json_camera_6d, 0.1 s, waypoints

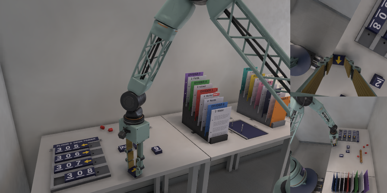R -48 331 909, 0 95 32, -68 -23 70, 49. Base. Camera 639, 0 -95 -31
{"arm": {"position": [-0.048, 0.331, 0.909], "rotation": [-0.735, 0.214, -0.643, -0.678, -0.233, 0.697], "gripper": 0.049}, "base": [0.000, 0.000, 0.000]}

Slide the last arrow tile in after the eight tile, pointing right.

{"arm": {"position": [-0.055, 0.310, 0.901], "rotation": [-0.743, 0.212, -0.635, -0.670, -0.230, 0.706], "gripper": 0.040}, "base": [0.000, 0.000, 0.000]}
